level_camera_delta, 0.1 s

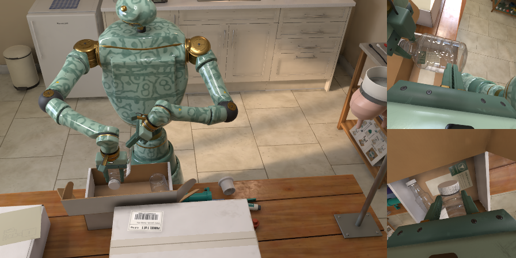R -293 1069 1021, 0 100 -1, -100 0 -7, 46. L -249 1013 1160, -67 74 -6, -9 1 100, 2. Base. Camera 1285, 1 63 78, 100 -1 0

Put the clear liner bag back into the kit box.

R500500500500499500485 L509490506500500500498 B500500500
